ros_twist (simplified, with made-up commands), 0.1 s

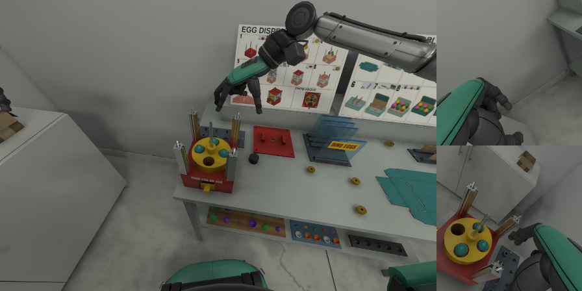R 504 -109 1033, -3 -1 -100, 28 96 -2, 96, tips 15 -12 123, 23 104 125, 5 103 125, -10 40 66, -21 38 59. L 454 440 1087, 0 0 -100, -97 25 0, 24, tips 15 -20 124, 15 -74 125, 6 -44 74, -10 -40 66, -22 -39 60. Base. Head -6 41. Camera 136 -9 1296, 66 -8 -75, -11 -99 1

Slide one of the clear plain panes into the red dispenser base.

right_twist: {linear: {x: 0.000, y: 0.000, z: 0.000}, angular: {x: 0.00, y: 0.00, z: 0.00}}
right_gripper: {position: 0.096}
right_thumb: {thumb_x: 0.000, thumb_y: 0.000, thumb_z: 0.000}
right_index: {index_x: 0.000, index_y: 0.000, index_z: 0.000}
right_middle: {middle_x: 0.000, middle_y: 0.000, middle_z: 0.000}
right_ring: {ring_x: 0.000, ring_y: 0.000, ring_z: 0.000}
right_little: {little_x: 0.000, little_y: 0.000, little_z: 0.000}
left_twist: {linear: {x: 0.000, y: 0.000, z: 0.000}, angular: {x: 0.00, y: 0.00, z: 0.00}}
left_gripper: {position: 0.024}
left_thumb: {thumb_x: 0.000, thumb_y: 0.000, thumb_z: 0.000}
left_index: {index_x: 0.000, index_y: 0.000, index_z: 0.000}
left_middle: {middle_x: 0.000, middle_y: 0.000, middle_z: 0.000}
left_ring: {ring_x: 0.000, ring_y: 0.000, ring_z: 0.000}
left_little: {little_x: 0.000, little_y: 0.000, little_z: 0.000}
cmd_vel: {linear: {x: 0.000, y: 0.000}, angular: {z: 0.00}}
head: {pan: 0.00, tilt: 0.00}
